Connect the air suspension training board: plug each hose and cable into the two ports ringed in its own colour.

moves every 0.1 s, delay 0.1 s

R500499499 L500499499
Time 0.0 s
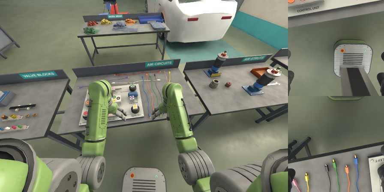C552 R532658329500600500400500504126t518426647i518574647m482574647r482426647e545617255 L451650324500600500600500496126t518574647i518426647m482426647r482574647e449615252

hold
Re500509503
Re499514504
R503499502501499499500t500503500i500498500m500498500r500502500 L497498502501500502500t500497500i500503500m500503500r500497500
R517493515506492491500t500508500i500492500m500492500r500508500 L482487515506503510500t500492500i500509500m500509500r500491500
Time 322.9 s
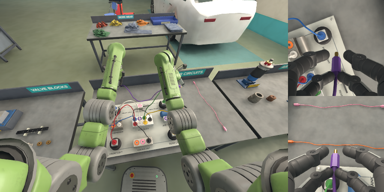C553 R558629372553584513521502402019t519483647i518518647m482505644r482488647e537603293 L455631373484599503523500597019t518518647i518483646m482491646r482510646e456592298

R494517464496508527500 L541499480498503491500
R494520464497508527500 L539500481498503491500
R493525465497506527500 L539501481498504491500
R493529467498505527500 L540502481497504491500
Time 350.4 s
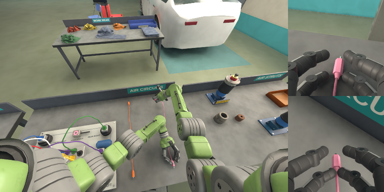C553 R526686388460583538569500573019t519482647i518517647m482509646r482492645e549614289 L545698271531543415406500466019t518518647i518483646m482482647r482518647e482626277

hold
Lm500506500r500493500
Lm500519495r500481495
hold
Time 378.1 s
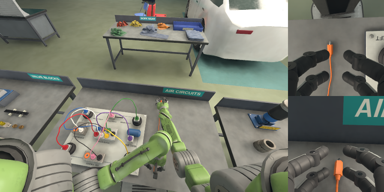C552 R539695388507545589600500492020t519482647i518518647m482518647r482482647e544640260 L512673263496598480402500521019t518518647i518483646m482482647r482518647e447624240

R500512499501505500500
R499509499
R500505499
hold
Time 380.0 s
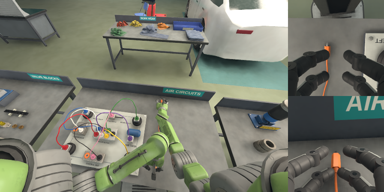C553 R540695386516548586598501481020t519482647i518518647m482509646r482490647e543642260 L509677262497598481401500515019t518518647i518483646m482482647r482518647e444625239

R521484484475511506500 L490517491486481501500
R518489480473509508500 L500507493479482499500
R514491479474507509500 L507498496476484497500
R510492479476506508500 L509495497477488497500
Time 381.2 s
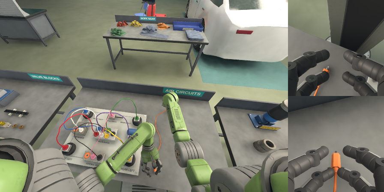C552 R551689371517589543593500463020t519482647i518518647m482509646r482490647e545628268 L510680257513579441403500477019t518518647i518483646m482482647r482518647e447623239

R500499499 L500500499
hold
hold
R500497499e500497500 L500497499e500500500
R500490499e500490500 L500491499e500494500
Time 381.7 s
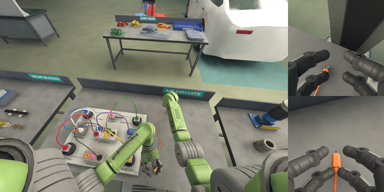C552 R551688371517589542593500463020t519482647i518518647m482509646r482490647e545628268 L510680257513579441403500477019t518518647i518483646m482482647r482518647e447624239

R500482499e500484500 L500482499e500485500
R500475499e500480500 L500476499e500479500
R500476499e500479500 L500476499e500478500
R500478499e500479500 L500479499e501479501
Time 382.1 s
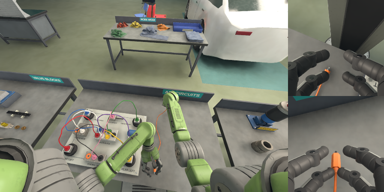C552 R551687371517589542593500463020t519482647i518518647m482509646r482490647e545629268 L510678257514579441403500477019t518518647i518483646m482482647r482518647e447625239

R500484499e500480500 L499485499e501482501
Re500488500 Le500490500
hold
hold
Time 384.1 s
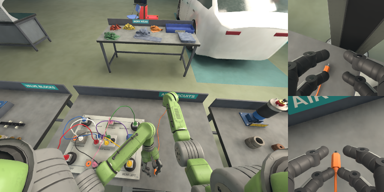C553 R551689371517589542593500463020t519482647i518518647m482509646r482490647e546628268 L510680257513579441403500477019t518518647i518483646m482482647r482518647e447624239

hold
R497500499497501501500 L503510498498501499500
R494502501494502502500 L507522499494503498500
R493502503492503504500 L511536502487506497500
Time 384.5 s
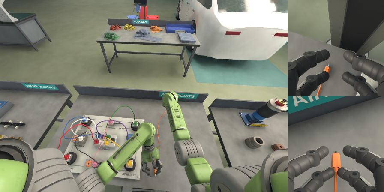C552 R550689372516590539592500462020t519482647i518518647m482509646r482490647e545627270 L510683257513578439402500478019t518518647i518483646m482482647r482518647e448625241

R494502503492503504500 L514544505482508497500
R496501503494502503500 L513542508479508497500
R498501501497501501500 L511534509479507496500
L506525506485504497500
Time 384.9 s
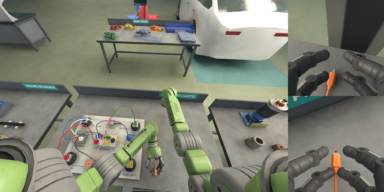C553 R548690372513594530591500459020t519482647i518518647m482509646r482490647e545624276 L516699258508557419401499490019t518518647i518483646m482482647r482518647e461631254

L503518502493502499500
R499497497500500500500 L500510500
R499498498
hold
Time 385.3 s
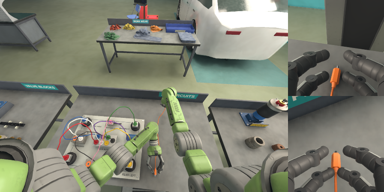C553 R547690372513595530591500458020t519482647i518518647m482509646r482490647e544623276 L516705259506548412400500493019t518518647i518483646m482482647r482518647e470633265

L500500500
hold
hold
hold
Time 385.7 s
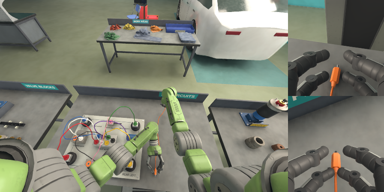C553 R548690372513595529591500458020t519482647i518518647m482509646r482490647e545623277 L517706259506549413400500493019t518518647i518483646m482482647r482518647e470634265

hold
R499498498
hold
hold
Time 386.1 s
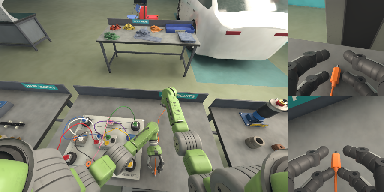C553 R548690372513595530591500458020t519482647i518518647m482509646r482490647e545623277 L517706260506549413400500493019t518518647i518483646m482482647r482518647e470634265

hold
L501503501500502500500
L502507502500503499500
L502511501500503499500
L500514500
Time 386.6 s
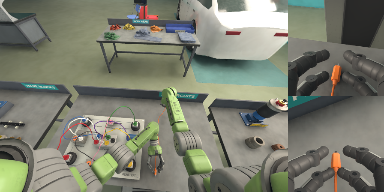C553 R548690372514595530591500458020t519482647i518518647m482509646r482490647e545623277 L517707260504548413400500495019t518518647i518483646m482482647r482518647e472634267

L499512499
L499509499
hold
hold
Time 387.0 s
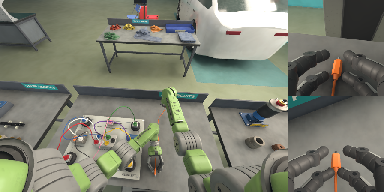C553 R548690372513595530591500458020t519482647i518518647m482509646r482490647e544623277 L517712260503548412400500496019t518518647i518483646m482482647r482518647e474635269

L499500499
hold
Lm500509500
Lm500515497r500487498
Lm500519494r500481495
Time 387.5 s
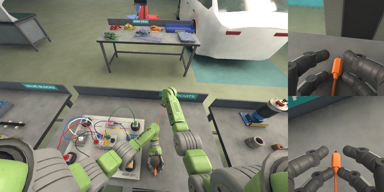C553 R548690372513595530591500458020t519482647i518518647m482509646r482490647e544623277 L517712260503548413400501496019t518518647i518483646m482483647r482518647e474636269

Lm500520492
Lm500518491
Lm500522487
Lm500523487
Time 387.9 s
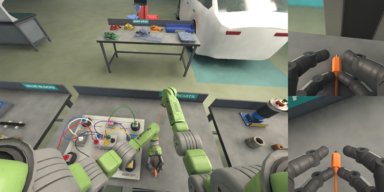C553 R548690372513595530591500458020t519482647i518518647m482509646r482490647e545623277 L517712260503548413400500496019t518518647i518483646m482492646r482511646e474636269

hold
Lm500523487
hold
hold
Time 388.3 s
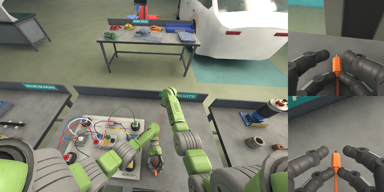C553 R548690372513595530591500458020t519482647i518518647m482509646r482490647e544623277 L517712260503549413400501496019t518518647i518483646m482493645r482512647e474636269

L499498499
L499496499
L500494499m500501499
L500492499m500500498
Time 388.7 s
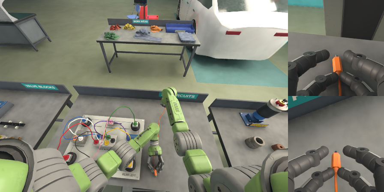C553 R548690372513595530591500458020t519482647i518518647m482509646r482490647e544623277 L517712260503549413400500496019t518518647i518483646m482497644r482514647e474635269

L500492499m500501497
L499493499m500505496
L499495499m500510494
L499497499m500515493
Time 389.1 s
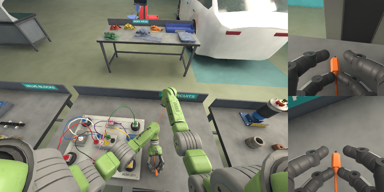C553 R548690372513595530591500458020t519482647i518518647m482509646r482490647e545623277 L517709260503549413400500496019t518518647i518483646m482492644r482509646e473634268

L500498500
hold
L500499499
hold
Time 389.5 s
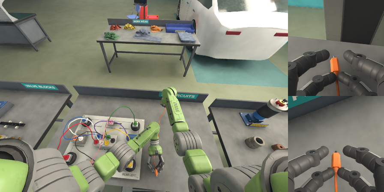C553 R548690372513595530591500458020t519482647i518518647m482509646r482490647e544623277 L517708260503548413400501496019t518518647i518483646m482494643r482510646e473634267

R499498498
R499492497501497500500 L499500499
R499484496502493499500 L499499500
R498472493503488499500 L498491501501500500500
R498462491504484499500 L497482501504500501500
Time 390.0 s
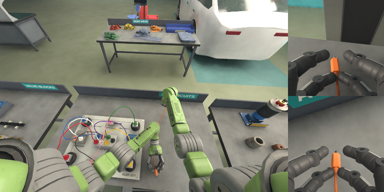C553 R547685371512594532594500465020t519482647i518518647m482509646r482490647e545623274 L517708260503548413400501496019t518518647i518483646m482494643r482510646e473634267

R498458490505482499500 L493472500511500501500
R497458489505482499500 L490464498517499501500
R495457487505482499500 L488462495522499501500
R494457486505482500500 L488463493524499501500
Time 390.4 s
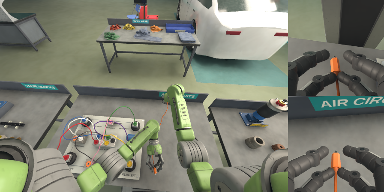C553 R546668367504591541599500490020t519482647i518518647m482509646r482490647e546622266 L514696261504564423400500495019t518518647i518483646m482494643r482510646e464629258

R495457485504483500500 L492465491525500502500
R495457485504483500500 L498465491526501502500
R494457485504483501500 L503465490526503502500
R494458484504483501500e503495493 L505465489526504501500e480493486
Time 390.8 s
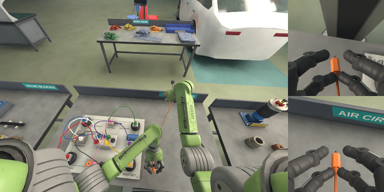C552 R544650362493588547599500515020t519482647i518518647m482509646r482490647e548619260 L512682259502588453400500495019t518518647i518483646m482494643r482510646e451623243

R494457482504483501500 L508466489525504501500
R493458481503483502500 L509467489524504501500
R493459482503484502500 L510468489523504500500
R493465483502486502500 L510472490520504499500
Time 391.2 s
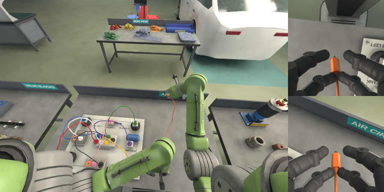C552 R540631355479585549592500539020t519482647i518518647m482509646r482490647e549615257 L515667256500599488400500501019t518518647i518483646m482494643r482510646e444619239

R495473487501490501500e501491500 L508479493515503499500e505508504
R497483492501493501500 L505487495509502500500e507511503
R498492497 L503494497505501500500
R499498499
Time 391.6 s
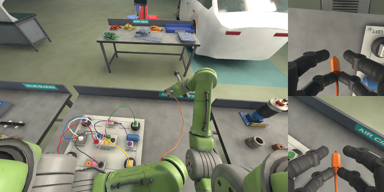C552 R538622350472583548586500551020t519482647i518518647m482509646r482490647e549612256 L518659254501600507400501505019t518518647i518483646m482494643r482510646e445621241

hold
hold
hold
hold
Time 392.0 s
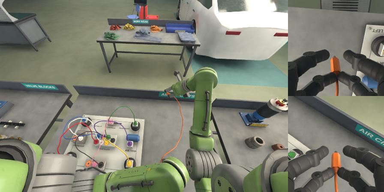C552 R538622350472583548586500551020t519482647i518518647m482509646r482490647e549612256 L518659254501600508400501505019t518518647i518483646m482494643r482510646e445621241

hold
R500500499
hold
hold
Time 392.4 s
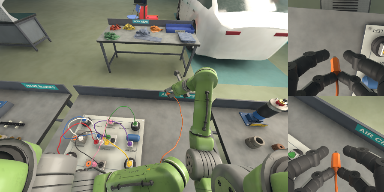C552 R538622350472583548586500551020t519482647i518518647m482509646r482490647e549612256 L518660254501600508400500505019t518518647i518483646m482494643r482510646e445621241

hold
hold
B500505503
B499513509
B498523516
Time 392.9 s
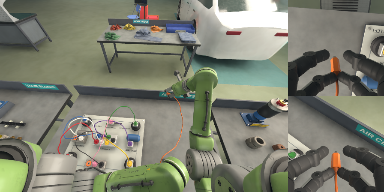C552 R538622350471583548586501551020t519482647i518518647m482509646r482490647e549612256 L518660254501600508400500505019t518518647i518483646m482494643r482510646e445621241

B498532523
B497540528
B496548533
B495554538
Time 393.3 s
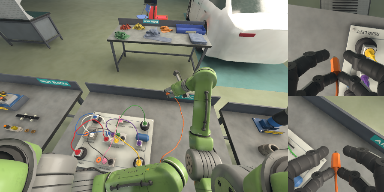C552 R537622350471583548586500551020t519482647i518518647m482509646r482490647e551612255 L517660254501600508400500505019t518518647i518483646m482494643r482510646e446621241

B495558541
B494562544
L500499499 B494565546
B493566547
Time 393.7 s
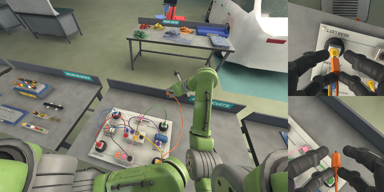C553 R538622350471583548586500551020t519482647i518518647m482509646r482490647e553612255 L518660254501600508400500505019t518518647i518483646m482494643r482510646e448621241

B493565546
R498499498 B494563544
B495559542
B495555539
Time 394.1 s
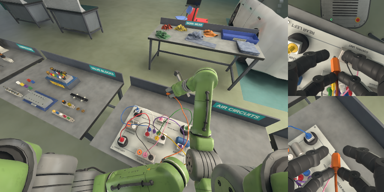C552 R539622350472583548586500551020t519482647i518518647m482509646r482490647e554612255 L519659254501600508400501505019t518518647i518483646m482494643r482510646e450621241

B495549535
B497542529
B498534524
B498525518
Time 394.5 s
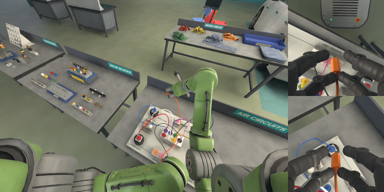C552 R539622350472583548586500551020t519482647i518518647m482509646r482490647e553612256 L519659254501600508400501505019t518518647i518483646m482494643r482510646e449621241

B498515511
B500507505
hold
hold
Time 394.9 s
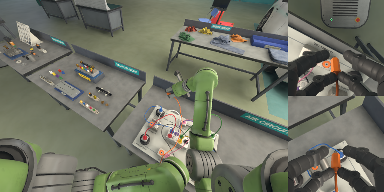C552 R539622350472583548586500551020t519482647i518518647m482509646r482490647e551612256 L519659254501600508400501505019t518518647i518483646m482494643r482510646e447621241

hold
hold
hold
hold
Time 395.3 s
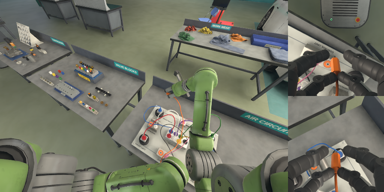C552 R538622350471583548586500551020t519482647i518518647m482509646r482490647e549612256 L518659254501600508400500505019t518518647i518483646m482494643r482510646e445621241

hold
hold
hold
R497504501497500499500 L499505504502504501500
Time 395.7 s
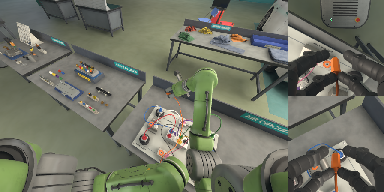C552 R538622350472583548586500551020t519482647i518518647m482509646r482490647e550612256 L518659254501600508400501505019t518518647i518483646m482494643r482510646e445621241

R492509503494499497500 L497511510505510502500
R486515505490498494500e495499521 L495519518508517502500e499507500
R480519505487497491500 L495524524511523502500
R475521504485497490500 L496529528512526501500
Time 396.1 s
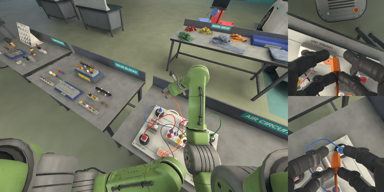C552 R534627352476589538585501553020t519482647i518518647m482509646r482490647e548611261 L517665260500599516403496522019t518518647i518483646m482494643r482510646e444623241

R473520501485497490500 L499531528512527500500
R473517497486497491500 L505532527512526498500
R474514494487497492500 L511533526512525496500
R478510493490498494500 L515534523510523495500
